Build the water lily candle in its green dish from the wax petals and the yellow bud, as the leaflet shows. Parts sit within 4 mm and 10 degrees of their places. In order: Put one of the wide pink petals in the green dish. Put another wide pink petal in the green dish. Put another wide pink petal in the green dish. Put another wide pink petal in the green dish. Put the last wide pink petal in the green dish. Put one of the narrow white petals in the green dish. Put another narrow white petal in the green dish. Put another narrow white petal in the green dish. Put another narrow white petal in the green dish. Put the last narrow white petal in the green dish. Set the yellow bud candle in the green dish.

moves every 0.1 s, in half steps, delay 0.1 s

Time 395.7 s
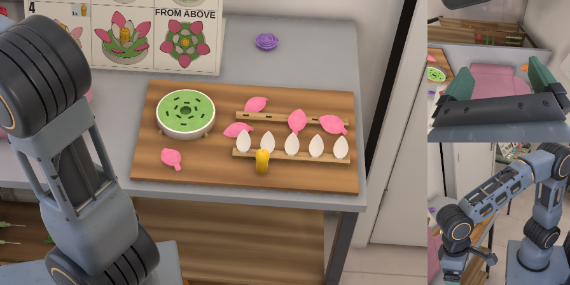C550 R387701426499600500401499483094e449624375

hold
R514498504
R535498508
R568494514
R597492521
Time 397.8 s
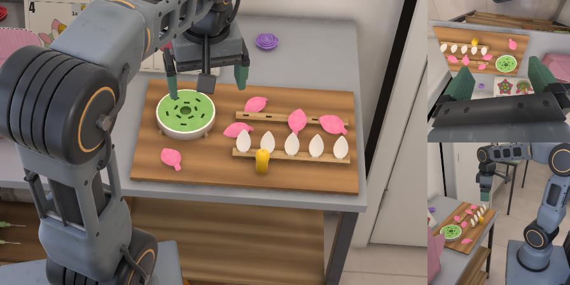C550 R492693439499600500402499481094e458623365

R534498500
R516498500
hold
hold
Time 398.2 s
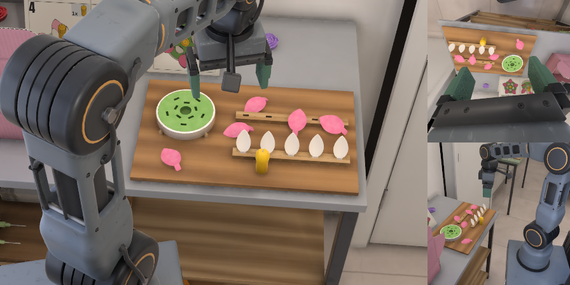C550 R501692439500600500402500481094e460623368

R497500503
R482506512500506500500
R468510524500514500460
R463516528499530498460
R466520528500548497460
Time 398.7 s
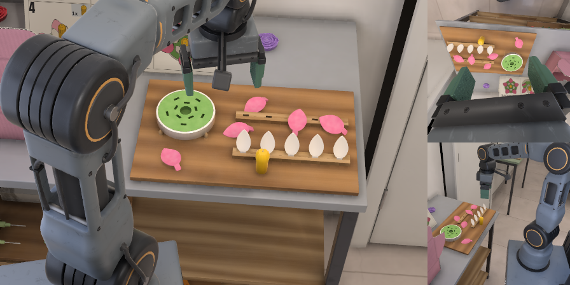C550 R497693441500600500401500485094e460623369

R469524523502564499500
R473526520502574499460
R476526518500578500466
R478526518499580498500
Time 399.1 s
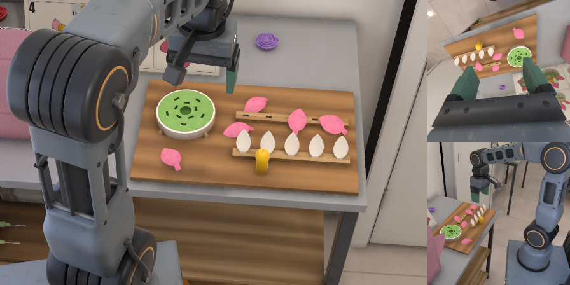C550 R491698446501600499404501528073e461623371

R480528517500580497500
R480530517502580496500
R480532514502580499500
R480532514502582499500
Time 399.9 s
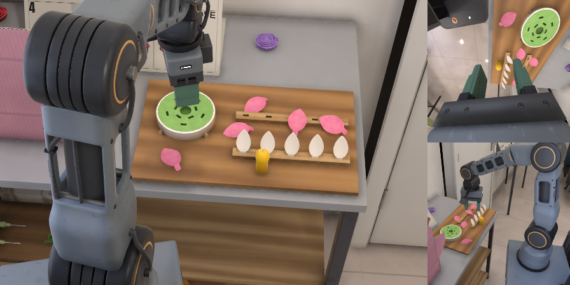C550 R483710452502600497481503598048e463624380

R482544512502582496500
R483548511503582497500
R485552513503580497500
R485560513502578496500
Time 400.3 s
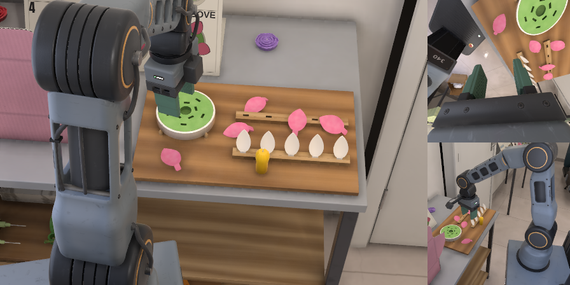C550 R479720455503600497546501589048e463625387

R483568511502568496500
R485576510502554499500
R488586507502534499500
R492590506502518499500
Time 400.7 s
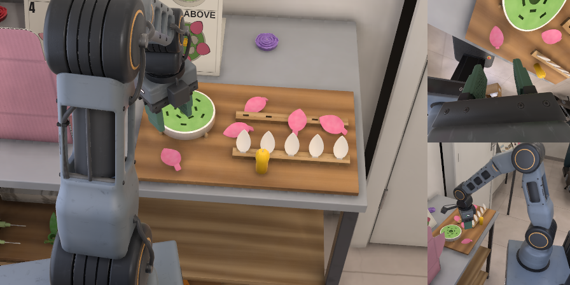C550 R476732457503600496580500560048e464629397

R495572504
R498548501
R500524500
hold
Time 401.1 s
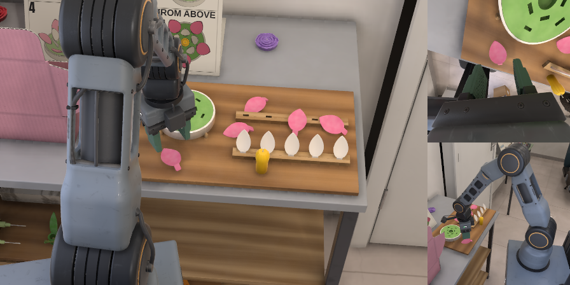C550 R474749458503600496587499550048e465634407

R500500500
hold
R500502500
R500518497
R499536496501500502500
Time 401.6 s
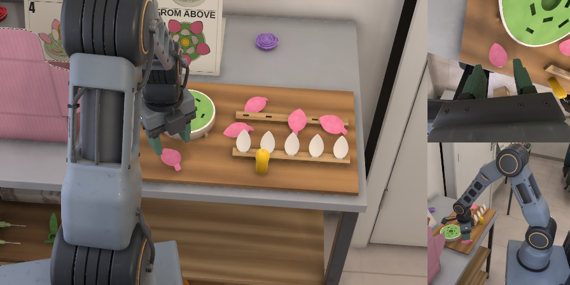C550 R474751458503600496587499550048e465635408

R499546496
R499542498
R500532500
R500522500
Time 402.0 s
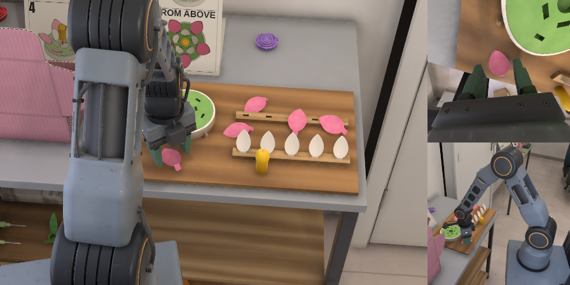C550 R474758458503600497587499550048e466639413

R502512499
hold
R500500500
R500500500500500500479
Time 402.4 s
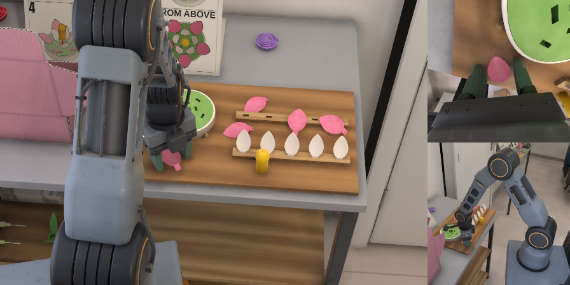C550 R474762458503600497587499550048e467640416

hold
hold
hold
hold
hold
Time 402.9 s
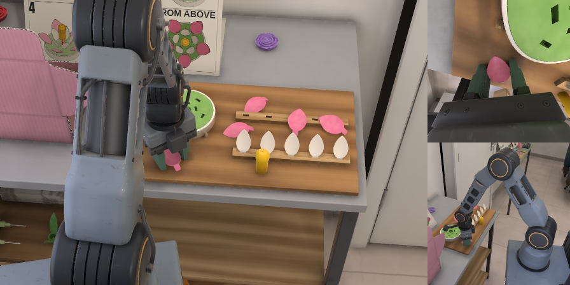C550 R474762458503600497587499550036e467640416

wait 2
R500476503
R498454507500496503500
R496448514498488510500
R495458519497480515500
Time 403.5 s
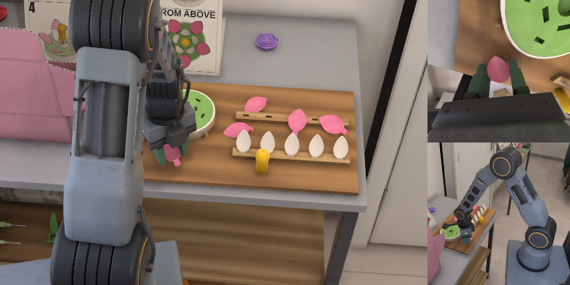C550 R474759458503600497587499550036e466638413

R494466524498468525500
R494472524498458533500
R492476528502452537500
R491478530505448540500
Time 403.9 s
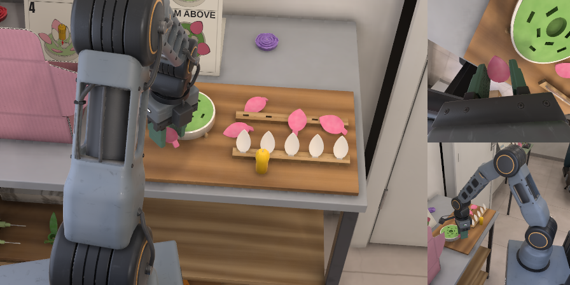C550 R473750463487599494572514568036e468637411

R490480532510444546500
R490482535515442550500
R489484537521442553500
R488486536525442555500
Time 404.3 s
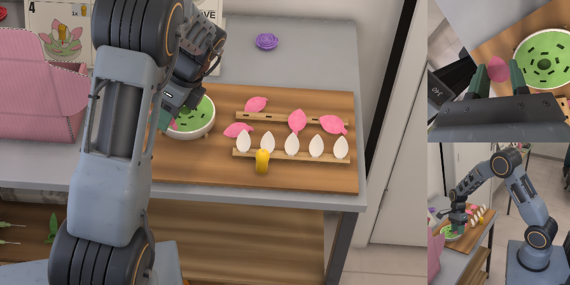C550 R471745469460591490533525591036e474642416

R488488536529446554500
R491492533530456548500
R493498532526468538500
R495506528520478527500
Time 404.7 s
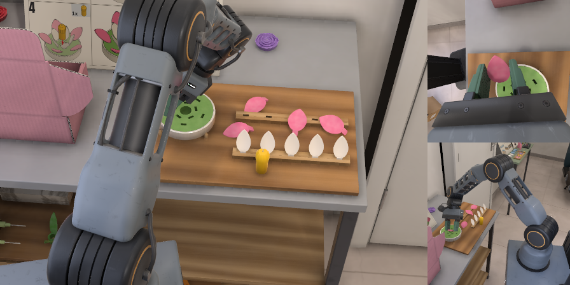C550 R468742477434573485489511599036e480651424

R497518518510488515500
R498526507
R498520501
hold
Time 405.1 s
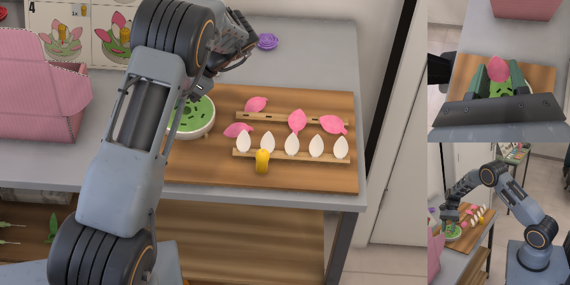C550 R468746481426565483478500598036e482659429

hold
hold
hold
R500504500501500502500
R500508500
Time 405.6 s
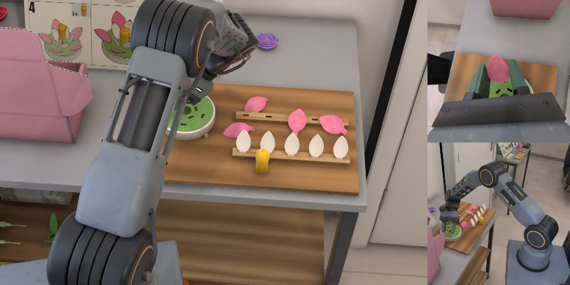C550 R467747481426565484478500598036e482659429

R500512500
R500512500
R500512500
R500510500
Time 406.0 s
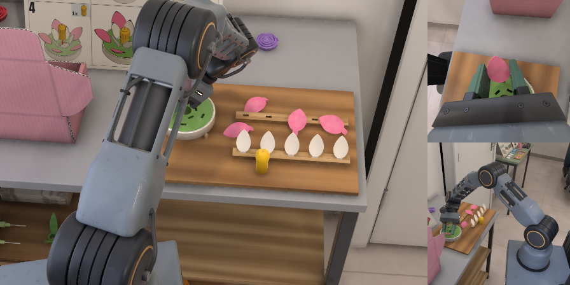C550 R467749481426565484478499598036e483660430

R500508500
R500506500
R500506500
R500508500500500497500
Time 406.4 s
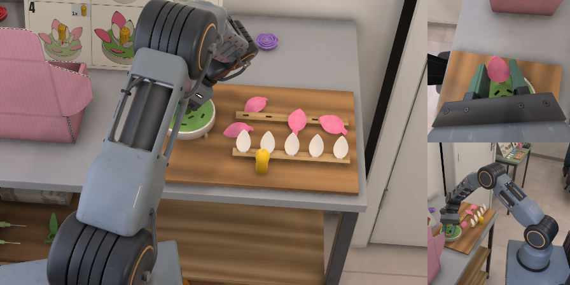C550 R467750481426565484478499598036e483661430

R500508500
R498508501499500496500
R500508500501500494500
R500508500
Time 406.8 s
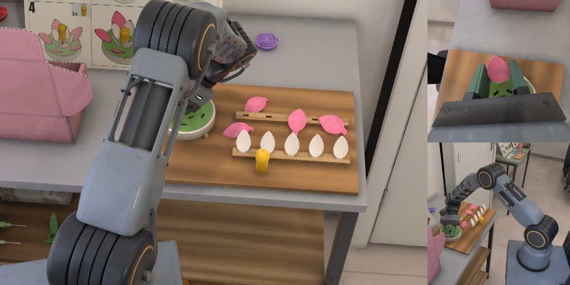C550 R467752481427567484478500598036e483662431

hold
hold
R500500500500500500510
hold
hold
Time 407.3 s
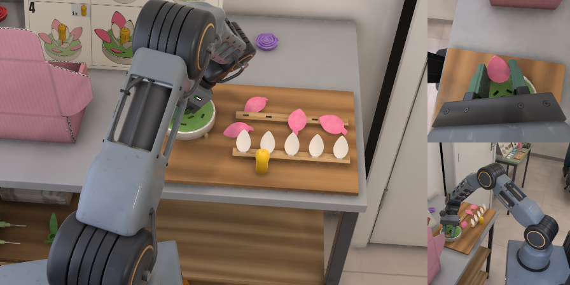C550 R467753481428568484478500598036e483662431

hold
hold
hold
R508486501
R521472501502498499500
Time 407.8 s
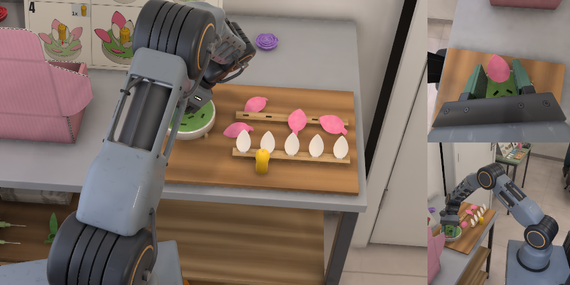C550 R467753481428568484478500598046e483662431

R551470499508488494503
R581476495514474489500
R613482489522454479500
R635486487527436473500
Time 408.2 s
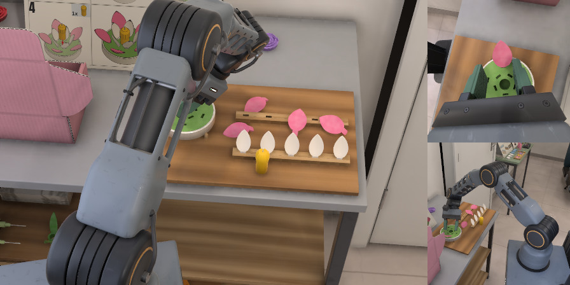C550 R477748481433572482469495595046e486660428

R646486485524422472500
R648488484517418473500
R646492485511418475500
R641494485505420481500
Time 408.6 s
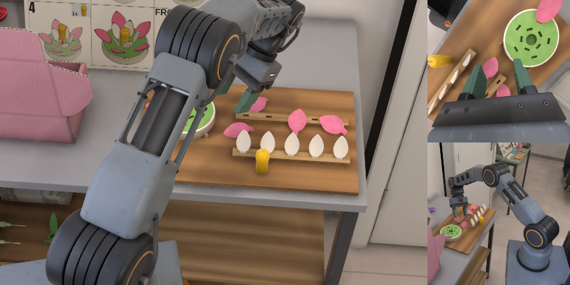C550 R507745478461586468426491566049e492663427

R620498489500436487500
R595504489498458491500
R557514494498478494500
R529520497
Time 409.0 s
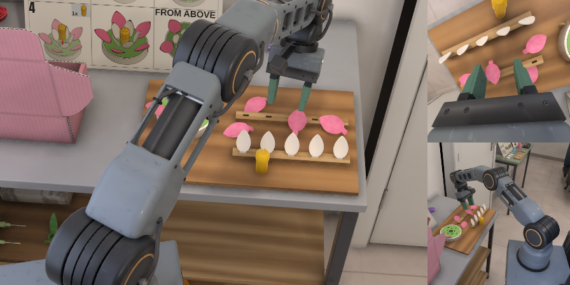C550 R532744476486590458404498527049e497671429

R508516501
hold
hold
R500500500
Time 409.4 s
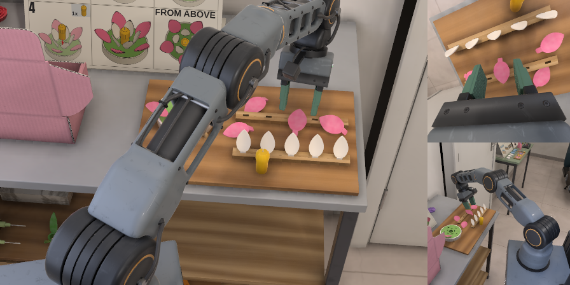C550 R535747475489590457403500524049e499674429

R500502500
R500514500502500499500
R500528503
R500534503502500499500
R498530501
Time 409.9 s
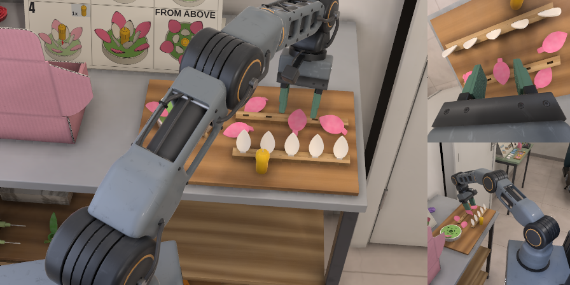C550 R535749476490590457403500524049e499675430

R499522498
R500518500
R501512502
hold
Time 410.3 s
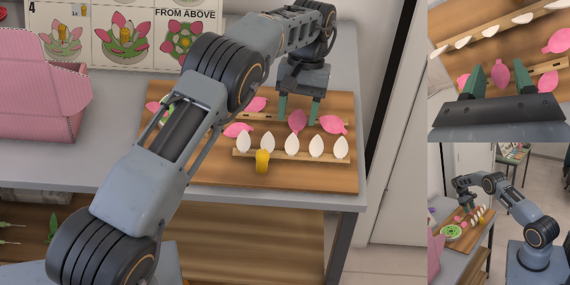C550 R535755476490590458403500524049e499678430

hold
hold
R500500500
R500504500
R500508500
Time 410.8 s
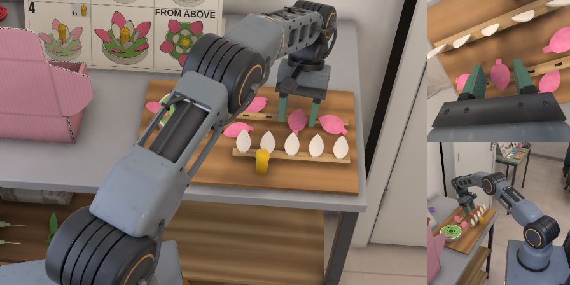C550 R535755476490590458403500524049e499679430

R500510500
R500510500
R500508500
R500506500
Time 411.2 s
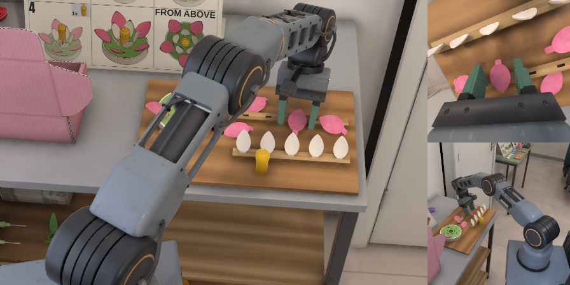C550 R535757476490590458403500524049e500680431

hold
hold
hold
R500500500500500500478
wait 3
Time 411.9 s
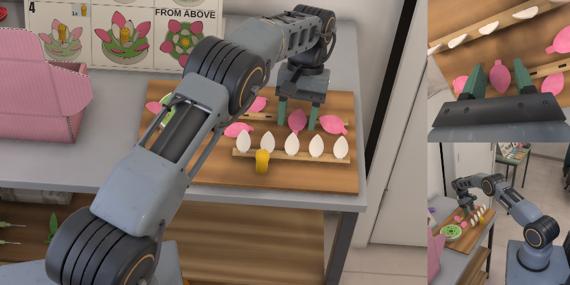C550 R536758476490590458403500524049e500680431

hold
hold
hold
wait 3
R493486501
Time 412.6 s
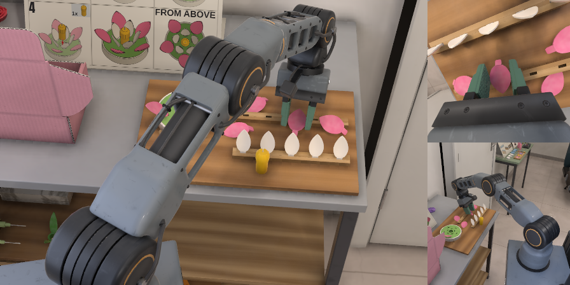C550 R536758476490590458403500524036e500680431

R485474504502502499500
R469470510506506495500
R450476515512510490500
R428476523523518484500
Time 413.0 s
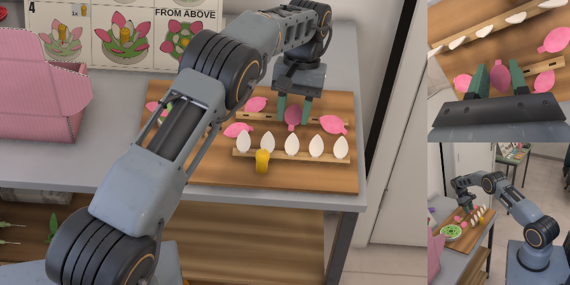C550 R532754477491591460403501526036e498675430

R409476531532526479500
R393474537541532477500
R384474542546536477500
R384476542546536480500
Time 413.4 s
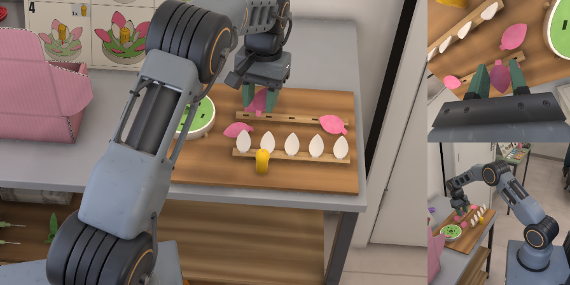C550 R514749483499598481410508543036e486657426

R391480538541534484500
R411490530531524490500
R434500521517514496500
R465514511507506499500
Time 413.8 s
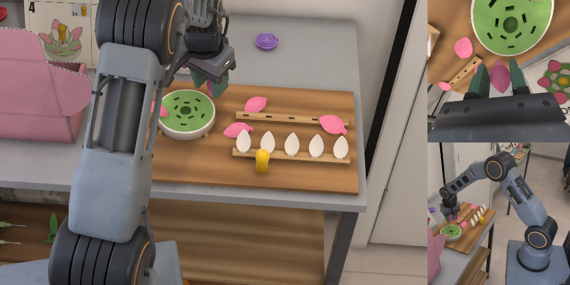C550 R492745490510599509423502564036e472645420

R487524506
R498520501
hold
hold
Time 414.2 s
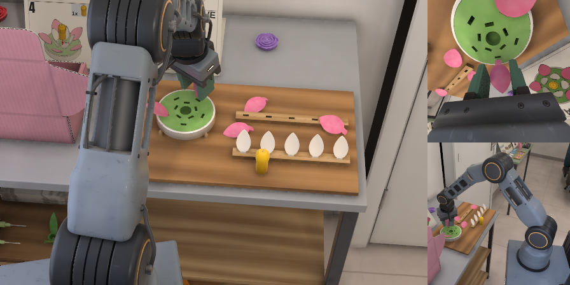C550 R487749492510599511425500566036e470646422

hold
hold
R500504500503500500500
R499508498
R499510498
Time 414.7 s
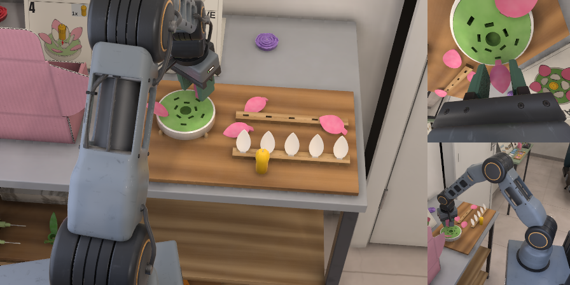C550 R487750491510599513425499566036e470646422

R500508500
R501508502498500501500
R500506500
R500506500497500503500
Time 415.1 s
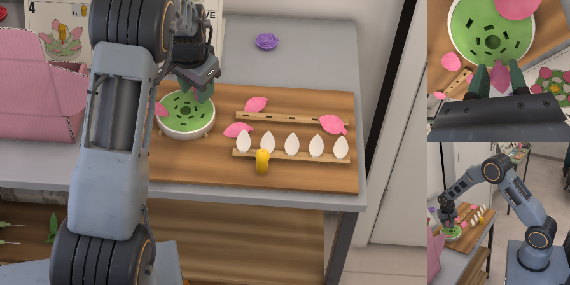C550 R487751491510599512425499566036e470647422

R500506500
R500508500497500503500
R500508500
R500506500498500501500
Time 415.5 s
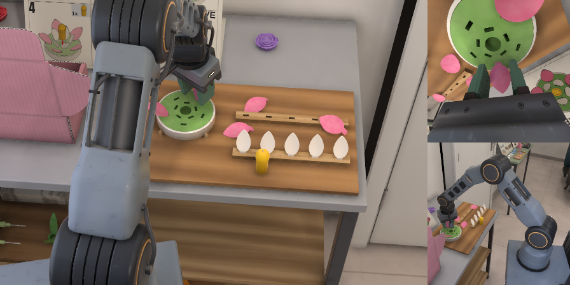C550 R487753491508599510425499566036e471648423

hold
hold
hold
R500500500500500500510
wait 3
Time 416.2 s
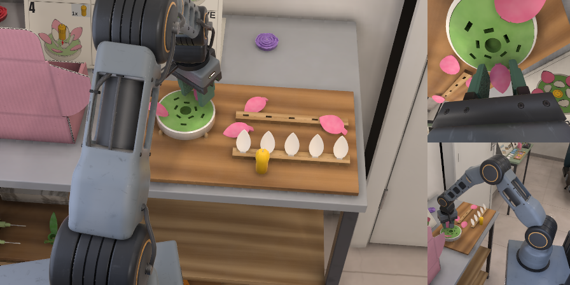C550 R487753491508599510425500566036e471649424

hold
hold
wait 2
R502484499
R503470495500502500496
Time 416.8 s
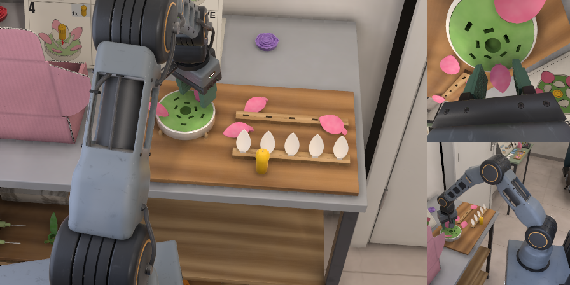C550 R487753491508599510425500566046e471649424

R515466480497512503500
R532474463495524504500
R552484444491540505500
R563492432488550505500
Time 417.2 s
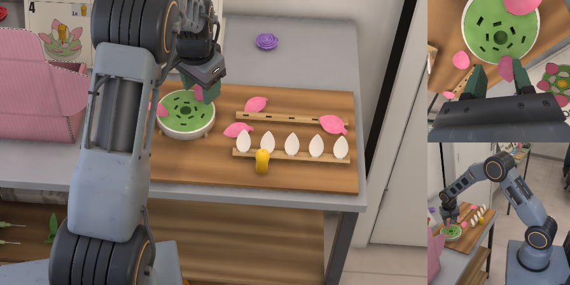C550 R490747488507599508431500572045e472645420

R559502436490546503500
R547510450491534502500
R527520470494518499500
R513524487497506500500
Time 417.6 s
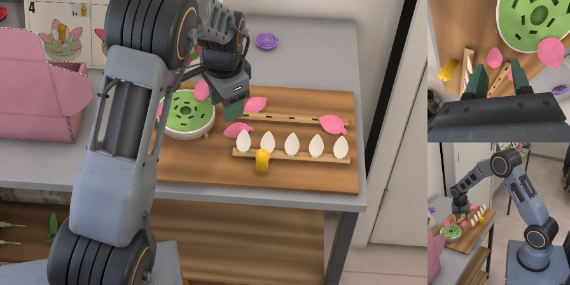C550 R502747475505600499456503590042e478643416

R502516496
hold
hold
R500514503504500499500
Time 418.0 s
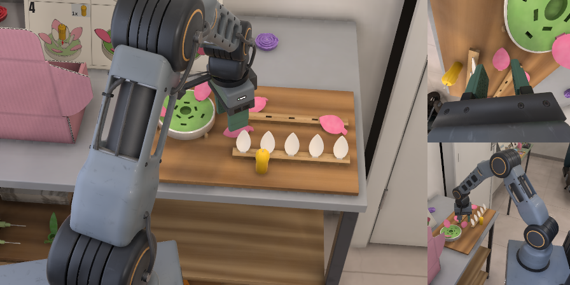C550 R504751473505600497459505591042e479644417

R501528502506500498500
R500534500
R500530500
R500524500
